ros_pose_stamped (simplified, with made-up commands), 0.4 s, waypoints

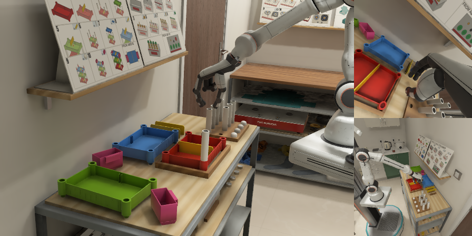R 551 215 200, 2 1 -100, 93 36 2, 35, tips 21 38 177, 34 94 178, 9 95 178, -14 57 93, -31 56 84. Base. Camera -497 1471 667, 66 -68 -31, -71 -71 3
pose: {position: {x: 0.5513, y: 0.2146, z: 0.1996}, orientation: {x: 0.565, y: 0.825, z: 0.008, w: 0.006}}
gripper: {position: 0.0350}
thumb: {thumb_x: 0.0212, thumb_y: 0.0381, thumb_z: 0.1768}
index: {index_x: 0.0340, index_y: 0.0940, index_z: 0.1781}
middle: {middle_x: 0.0092, middle_y: 0.0949, middle_z: 0.1781}
ring: {ring_x: -0.0141, ring_y: 0.0568, ring_z: 0.0933}
little: {little_x: -0.0307, little_y: 0.0557, little_z: 0.0843}
base: {forward: 0.0000, left: 0.0000, turn_left: 0.000}

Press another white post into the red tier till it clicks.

pose: {position: {x: 0.6239, y: 0.1251, z: 0.1710}, orientation: {x: 0.442, y: 0.897, z: 0.014, w: 0.004}}
gripper: {position: 0.0351}
thumb: {thumb_x: 0.0211, thumb_y: 0.0381, thumb_z: 0.1770}
index: {index_x: 0.0339, index_y: 0.0933, index_z: 0.1773}
middle: {middle_x: 0.0092, middle_y: 0.0949, middle_z: 0.1782}
ring: {ring_x: -0.0143, ring_y: 0.0571, ring_z: 0.0927}
little: {little_x: -0.0305, little_y: 0.0557, little_z: 0.0840}
base: {forward: 0.0000, left: -0.0002, turn_left: 0.000}
